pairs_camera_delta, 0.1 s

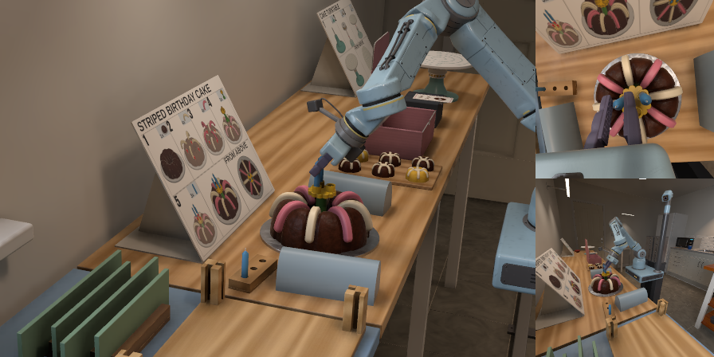R 104 -24 1801, -60 67 44, 30 -32 90, 17. Base. Camera 753, 4 -94 -35

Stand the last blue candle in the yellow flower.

position x=+1 y=-1 z=+0 grip=+9 | base forward=+0 left=+0 turn_left=+0.0
